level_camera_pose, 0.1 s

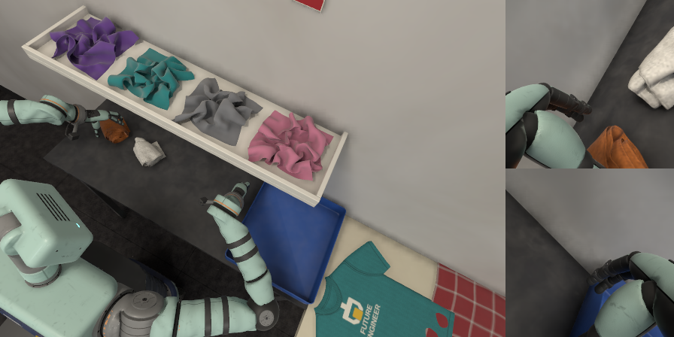R 50 871 330, 4 100 7, 49 -8 87, 70, tips 12 -2 105, 18 81 105, 3 81 105. L -429 880 582, 6 100 5, -77 8 -63, 81, tips 13 8 104, 18 -85 105, 3 -87 106. Base. Camera 1776, 10 89 45, 99 -12 0
R512718333504600507549492587070t500500500i500500500m500500500 L393720396506600505423508437081t500500500i500500500m500500500 B500500500

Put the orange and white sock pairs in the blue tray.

R503718337503600507551492585073t500499500i500501500m500501500 L391720398506600505423507436081t500501500i500498499m500499499
